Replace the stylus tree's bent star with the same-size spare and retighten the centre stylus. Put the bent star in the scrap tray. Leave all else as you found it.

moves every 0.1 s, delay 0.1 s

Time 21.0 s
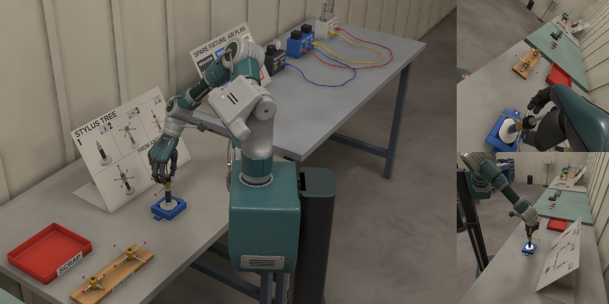C533 R447794673501600500436500423036t515521624i523572626m507572626r490540566l479540559e508689669

R500499498501558500500
R500499498502558500500
R500499498502558500500
R500499498502558500500
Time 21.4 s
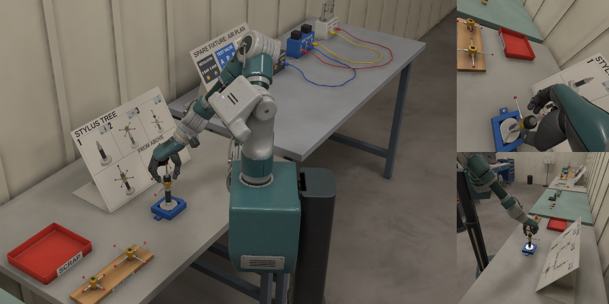C533 R447794673500600499400500494036t515521624i523572626m507572626r490540566l478539560e519682665

R500499498501558500500
R499499498501558500500e506528517
R498499499501558499500
R498499499502556499500t500504500i500496500m500495500
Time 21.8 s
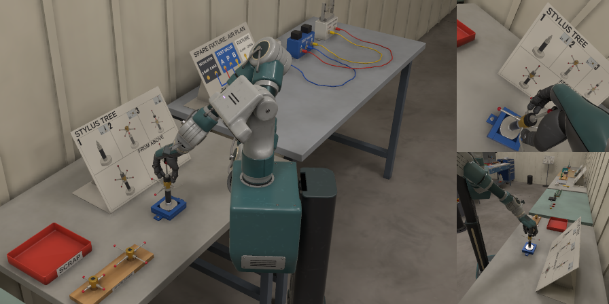C533 R448794673499600499428500569036t515521624i523572626m507572626r490540566l478539560e527689668

R498499499502546499500t500509500i500490500m500490500
R499499499502533499500t500504500i500496500m500496499
R499499499501517500500t500505499i500498499m500498498r500500499l501500499
R499499498500506500500t500507498i500498499m500497498r500500497l501500497
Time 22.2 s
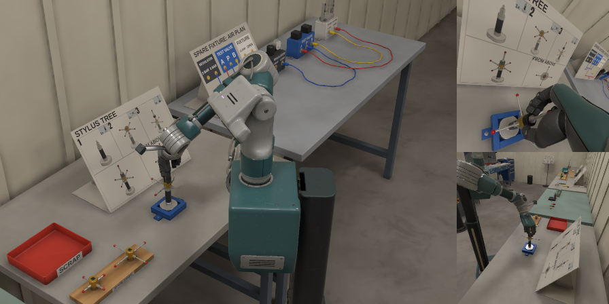C533 R447794673500600500478500598024t515527624i523565626m507566626r490540566l478539560e520703676

Rt501511497i499496499m499495498
Ri499496499r500500497l501500497
Rt500505499i500497499m500495499r500500497l501501497
hold
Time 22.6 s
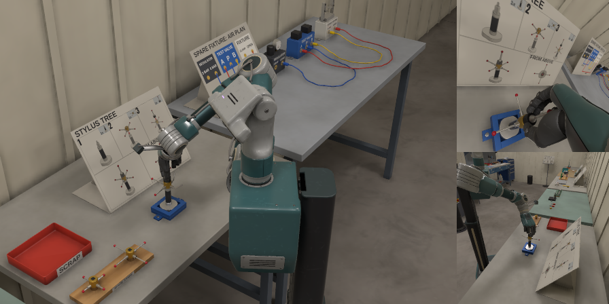C533 R447794673500600499480501598018t516532623i523564625m506566625r490540563l479539556e519706677

R500499499501492500500t500505499m500494499r500500497l500500498
R501499498500480500500t500506499i500497500r500501497l500500498
R501499498500464500500t500507498l500500498
R501500498499451501500t500508498i499497499m500494498r500501497l500501498e520459478
